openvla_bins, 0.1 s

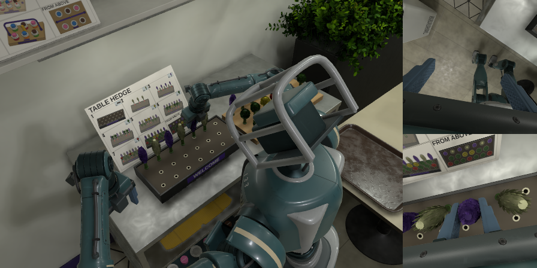R -38 -46 1334, -16 48 86, 76 -49 41, 30. L -210 212 815, 6 70 71, 53 -62 57, 110. Base. Camera 1897, -6 -70 -71

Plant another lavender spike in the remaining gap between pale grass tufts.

128 132 132 128 128 128 2 128 128 128 128 128 128 255 128 128 128
